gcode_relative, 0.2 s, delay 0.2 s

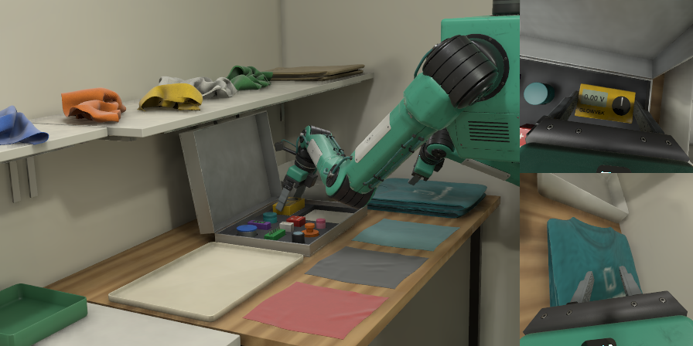R 409 -345 106, 59 -55 -59, 1 -73 69, 49. L 699 -103 44, 44 4 -90, 10 -100 0, 99. Base. Camera -412 1636 585, 56 -80 -21, -83 -56 -4

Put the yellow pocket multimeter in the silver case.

T2 G91 G1 X0.3 Y-0.2 Z-3.1 A0.0 B0.0 C0.0 S92.5
